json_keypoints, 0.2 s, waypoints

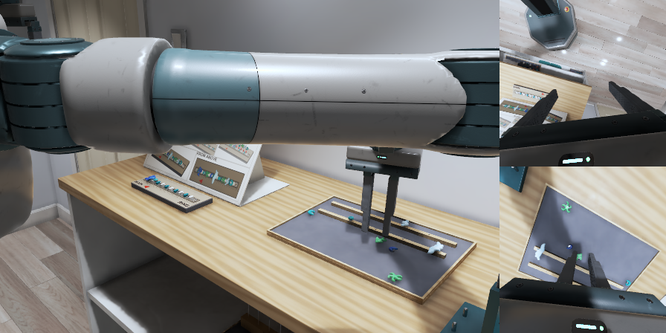R 501 -564 49, 0 1 -100, 9 100 1, 28. L 502 284 303, 0 0 -100, 0 100 0, 128. Base. Camera -302 -592 456, 88 32 -34, 34 -94 -1
{"right": {"points": [501.0, -565.6, 168.8, 499.0, -588.4, 48.6, 503.6, -540.6, 49.1]}, "left": {"points": [502.4, 283.9, 423.3, 502.2, 358.1, 303.3, 502.2, 210.1, 303.2]}, "base": [0.0, 0.0, 0.000]}

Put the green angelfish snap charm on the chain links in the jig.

{"right": {"points": [511.1, -579.3, 160.3, 511.9, -603.0, 40.3, 511.1, -555.0, 40.4]}, "left": {"points": [502.5, 284.3, 423.0, 502.4, 358.4, 303.1, 502.4, 210.4, 303.0]}, "base": [-0.2, 0.5, 0.000]}
